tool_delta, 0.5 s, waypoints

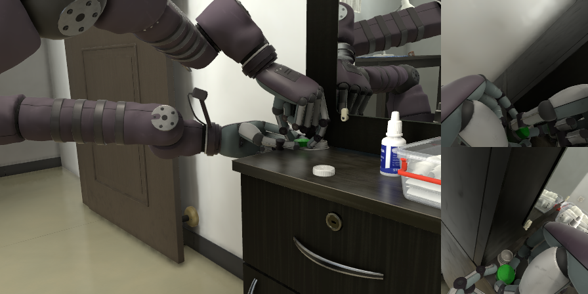R 141 151 718, 13 97 23, 87 0 -49, 12, tips 23 22 140, 14 59 140, 7 38 65, -9 36 57, -23 36 52. L 137 157 729, 83 12 -55, -55 -1 -83, 18, tips 15 -17 140, 14 -65 141, 7 -35 80, -9 -32 70, -22 -32 62. Camera 789, -1 21 98, 100 4 0

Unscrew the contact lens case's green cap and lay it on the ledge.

R500499501500500502488t498518496i503485495m500500500r500500500l500500500 L501502502501500501492t501494500i501505500m500500500r500500500l500500500
